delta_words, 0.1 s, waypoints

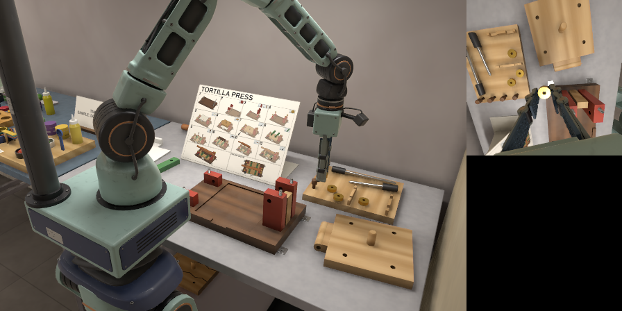R 241 495 880, 1 100 1, -35 1 -94, 28. Base. Camera 1500, 0 45 89, 100 0 0

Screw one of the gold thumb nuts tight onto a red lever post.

R left 76 up 35 near 24 tipnear 1 ccw 2 tipleft 1 close 27 B500501500
